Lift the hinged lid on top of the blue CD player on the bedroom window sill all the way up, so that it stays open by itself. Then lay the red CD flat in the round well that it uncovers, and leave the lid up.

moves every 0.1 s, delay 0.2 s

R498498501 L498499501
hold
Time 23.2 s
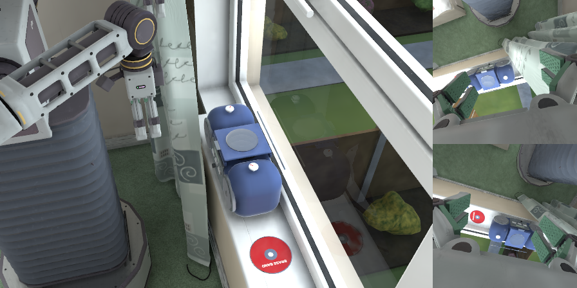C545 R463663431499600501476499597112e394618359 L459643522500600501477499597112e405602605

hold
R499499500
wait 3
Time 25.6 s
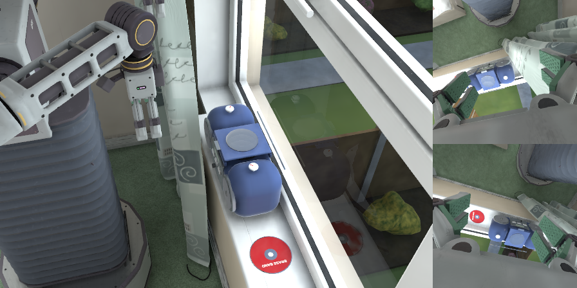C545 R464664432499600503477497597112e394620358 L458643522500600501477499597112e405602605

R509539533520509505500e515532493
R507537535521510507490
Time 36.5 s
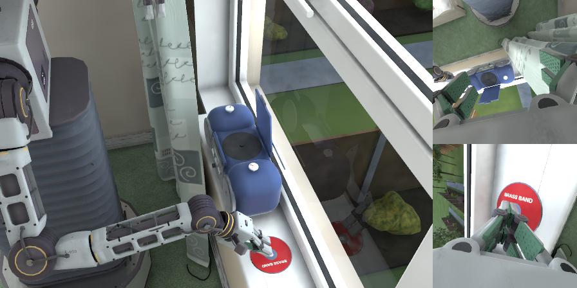C545 R533763413570571505429570495000e395727387 L459643522500600501477499597112e405602605

R500497502
hold
hold
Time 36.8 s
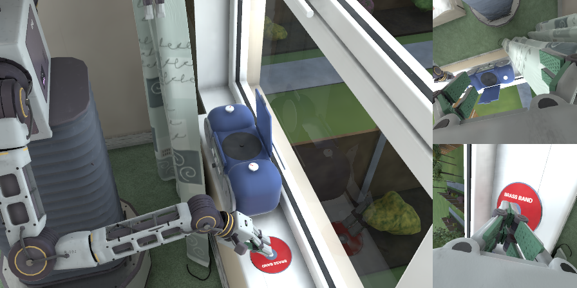C545 R533763414570571505429570496000e395727387 L459643522500600501477499597112e405602605

hold
R503508501
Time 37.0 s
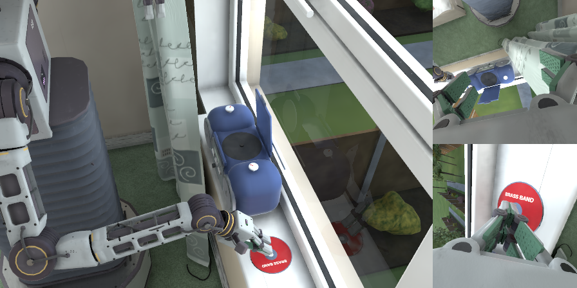C545 R534763414570571505429571496000e395727388 L459643522500600501477499597112e405602605

R507518501
R507520501499500499500
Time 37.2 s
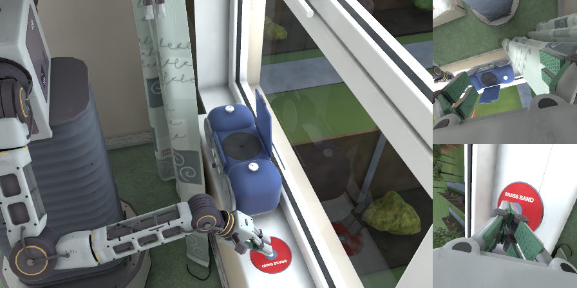C545 R534763414570571505429571496000e395727388 L459643522500600501477499597112e405602605

R504515501
R500509500
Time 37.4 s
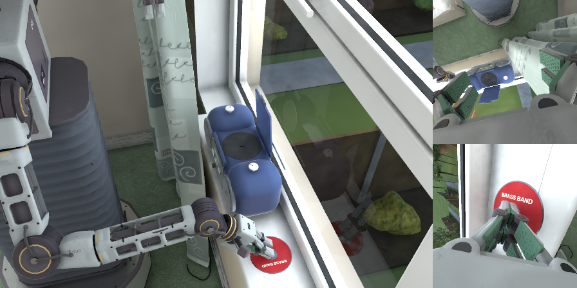C545 R536768414570571505429570495000e397728389 L459643522500600501477499597112e405602605

R496504499
R490504498
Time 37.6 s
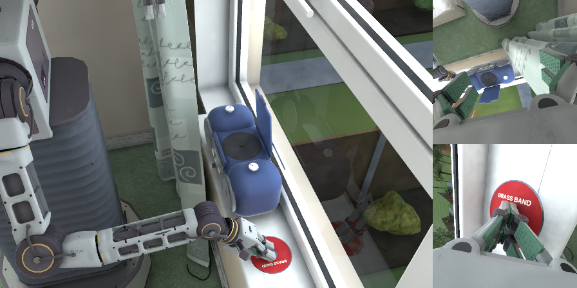C545 R537771414571570504430571495000e397729390 L459643522500600501477499597112e405602605

R485504497
R483504496
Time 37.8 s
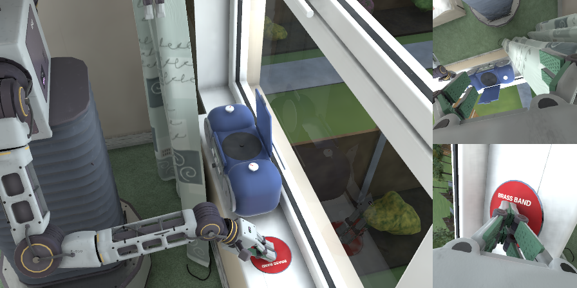C545 R536771414572570504431572495000e397729390 L459643522500600501477499597112e405602605

R482504496
R482504497e487500498
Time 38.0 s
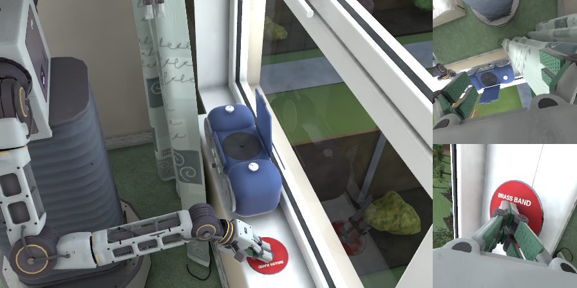C545 R533771413572569504431572495000e394729389 L459643522500600501477499597112e405602605

R482504497e488500498
R482504497e487499497
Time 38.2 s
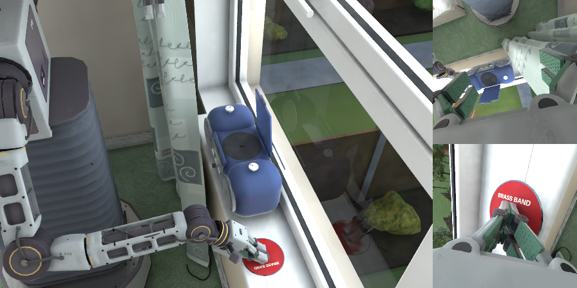C545 R530771412572569504431572495000e391728388 L459643522500600501477499597112e405602605

R482503496e488498496
R485499497e491498496
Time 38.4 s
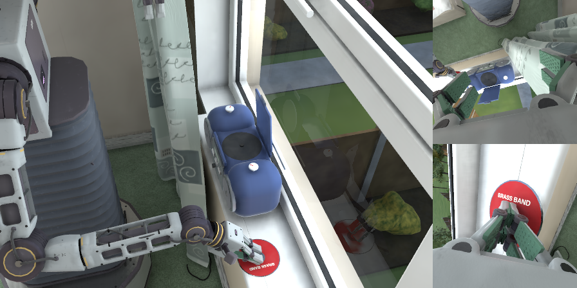C545 R527771412572569504431572495000e388728387 L459643522500600501477499597112e405602605

R488494498500500501510e493498496
R487490499500500496506e485499499
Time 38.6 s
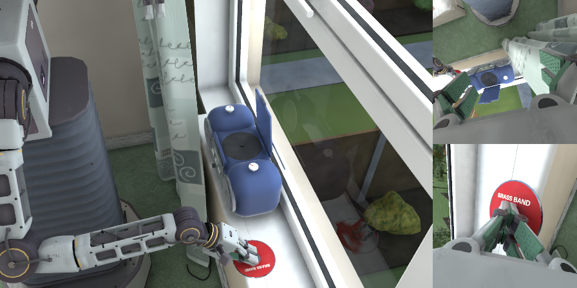C545 R524771411572569504431572495000e385728386 L459643522500600501477499597112e405602605

R484488500501500490508e473501503
R477492500501500486500e462504508
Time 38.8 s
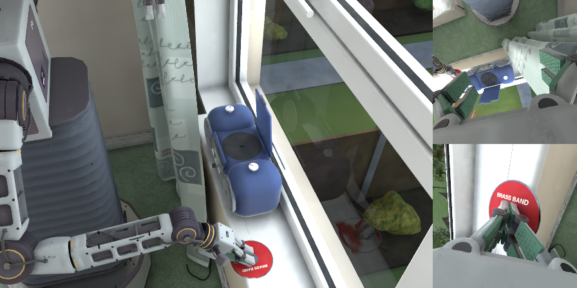C545 R521770410572569504431572495004e382727385 L459643522500600501477499597112e405603605

R474494499501500483506e456505514
R473495499501500482500
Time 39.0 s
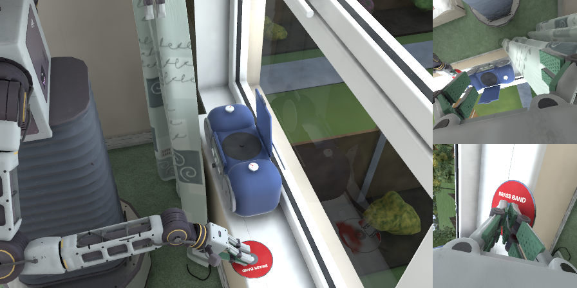C545 R518768410578563505437578496006e377727386 L459643522500600501477499597112e405602605

R474495499501500481505
R475499500501500481500
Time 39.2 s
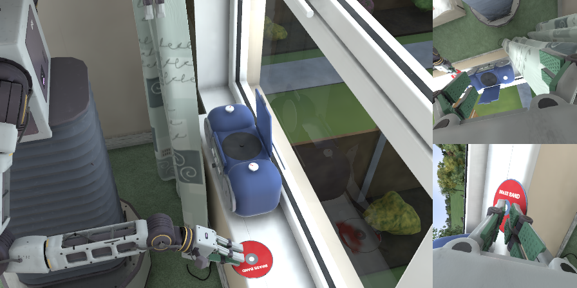C545 R512768410585552506448585496010e367728388 L458643522500600501477499597112e405603605

R479501499500500481507
R485507500500500481500
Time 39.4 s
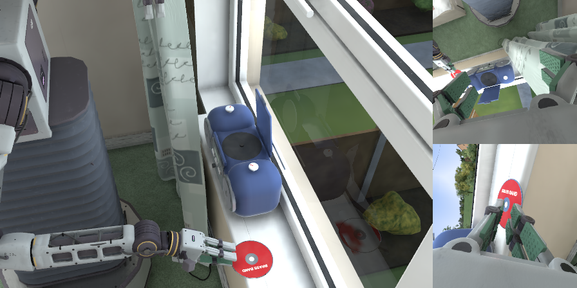C545 R507767410591540506460592497016e358729392 L459643522500600501477499597112e405602605

R491514500501500481508
R495517500501500481500
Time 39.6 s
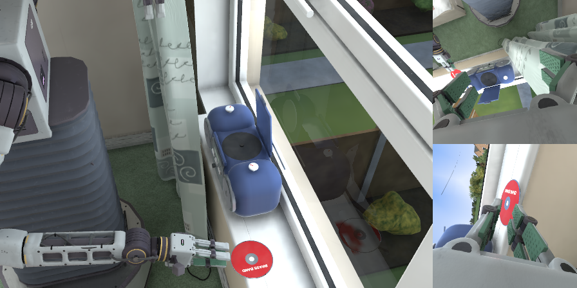C545 R503768409596527507473596497023e351729398 L459643522500600501477499597112e405602605

R496517501501500482500
R497510501501500489500
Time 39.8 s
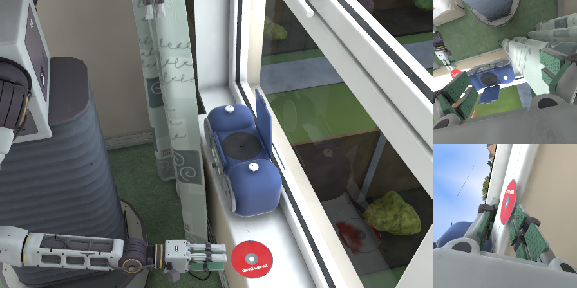C545 R502772409599513507487599499031e349731403 L459643522500600501477499597112e405602605

R498502501
hold
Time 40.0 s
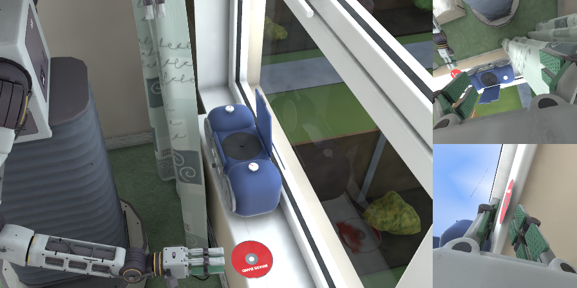C545 R501776409600501507499600500031e351734408 L459643522500600501477499597112e405602605

R498498500500500500500
R499498500
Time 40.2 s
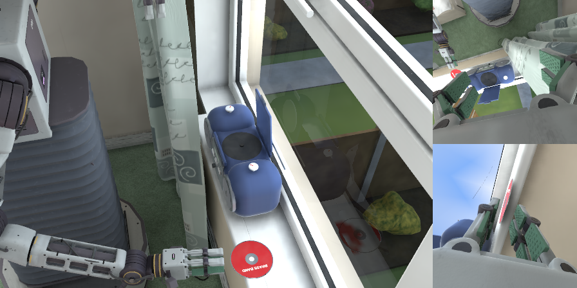C545 R501776409600500507500600500031e352735409 L459643522500600501477499597112e405602605

R500499500500500500496
R505499501
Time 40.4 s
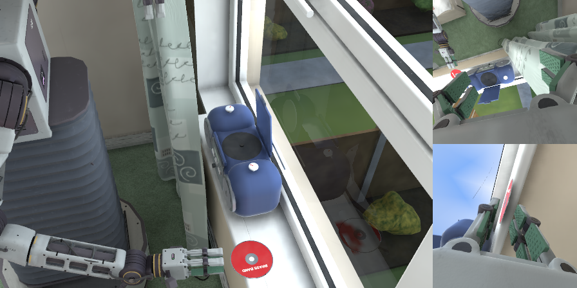C545 R501776409600500507500600500031e352735409 L459643522500600501477499597112e405602605

R510498502500500500493
R512498502
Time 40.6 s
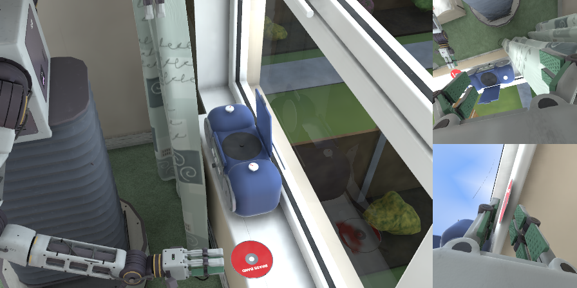C545 R501776409600500507500600500027e352735409 L459643522500600501477499597112e405602605

R512498502500500500497
R512498501
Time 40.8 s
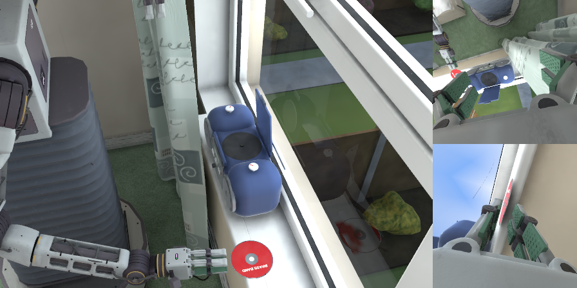C545 R504776410600500507500600500023e354735409 L459643522500600501477499597112e405602605

R511497501
R506498501
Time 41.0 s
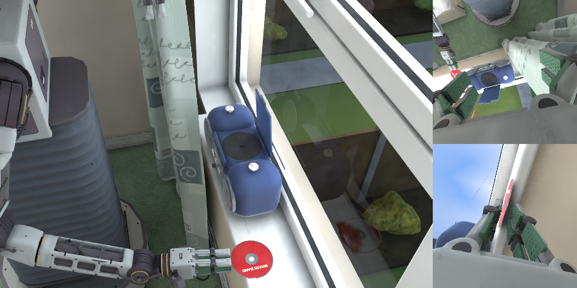C545 R507776410600500507500600500020e356736409 L459643522500600501477499597112e405602605

hold
hold
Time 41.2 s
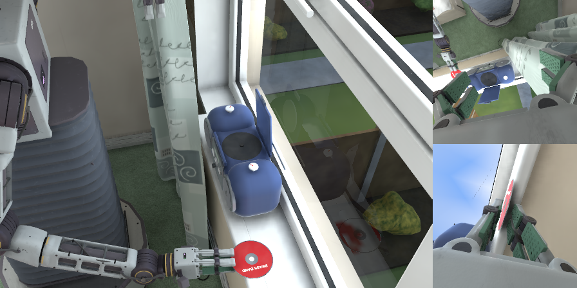C545 R509776410600500507500600500020e359737409 L459643522500600501477499597112e405602605

R499498501500500500480
hold
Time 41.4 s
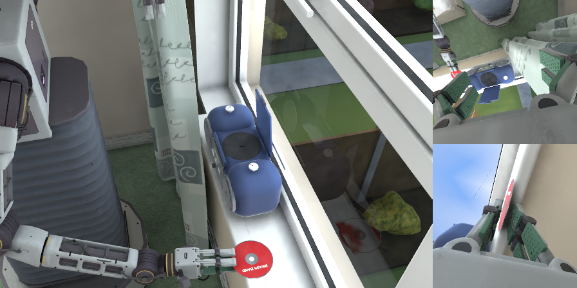C545 R510776410600500507500600500020e359737409 L459643522500600501477499597112e405602605

hold
hold
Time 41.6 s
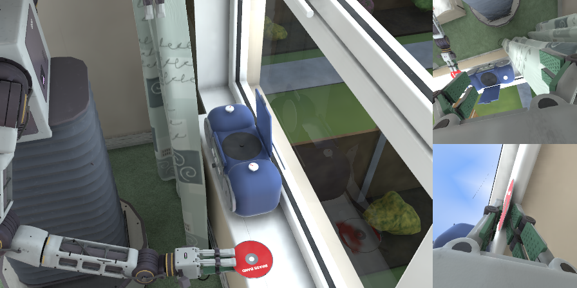C545 R510776410600500507500600500012e359737409 L459643522500600501477499597112e405602605

R499497500
R499490500
